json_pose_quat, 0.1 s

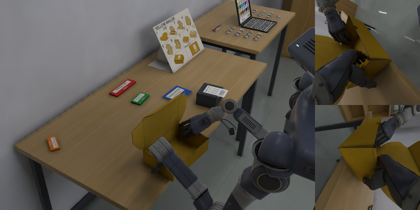R 524 -128 39, 70 -3 -71, 13 99 9, 10, tips 14 32 123, 21 57 125, 5 57 125, -13 56 122, -28 56 109. L 518 94 23, 44 3 -90, 12 99 9, 80, tips 14 -2 126, 20 -101 125, 4 -94 125, -13 -92 121, -28 -93 107. Base. Camera -26 977 1040, 44 -70 -57, -84 -54 1
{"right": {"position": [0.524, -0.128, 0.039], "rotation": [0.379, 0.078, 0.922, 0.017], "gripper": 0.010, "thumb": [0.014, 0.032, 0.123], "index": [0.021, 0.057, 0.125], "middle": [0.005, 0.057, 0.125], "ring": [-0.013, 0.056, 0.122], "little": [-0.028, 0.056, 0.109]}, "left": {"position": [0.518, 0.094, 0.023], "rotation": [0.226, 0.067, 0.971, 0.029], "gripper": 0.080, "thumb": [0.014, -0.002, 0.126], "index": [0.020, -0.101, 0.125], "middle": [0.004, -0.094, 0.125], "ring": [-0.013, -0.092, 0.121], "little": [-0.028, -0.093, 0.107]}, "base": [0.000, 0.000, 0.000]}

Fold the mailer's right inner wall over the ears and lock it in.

{"right": {"position": [0.525, -0.129, 0.037], "rotation": [0.375, 0.084, 0.923, 0.023], "gripper": 0.000, "thumb": [0.022, 0.064, 0.110], "index": [0.020, 0.038, 0.117], "middle": [0.005, 0.041, 0.118], "ring": [-0.012, 0.048, 0.119], "little": [-0.028, 0.053, 0.109]}, "left": {"position": [0.519, 0.094, 0.015], "rotation": [0.227, 0.066, 0.971, 0.039], "gripper": 0.066, "thumb": [0.015, -0.004, 0.126], "index": [0.021, -0.095, 0.126]}}
